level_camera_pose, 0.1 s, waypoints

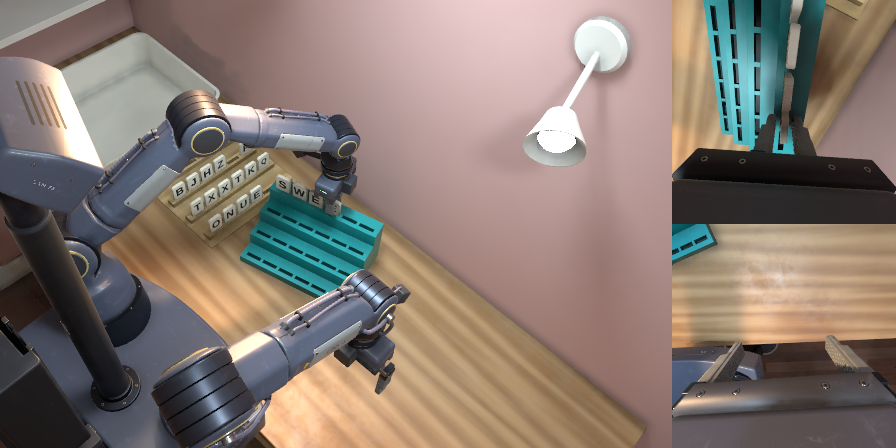R 98 1061 488, 0 100 0, 75 0 -67, 110. L 67 1184 934, 1 100 0, 47 0 88, 21. Base. Camera 1342, 5 80 60, 100 -6 0
R524765372500600500575500433110 L517796484501600500547500588021 B500500500

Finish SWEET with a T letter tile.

L517791484500600500548500588021 B501499499
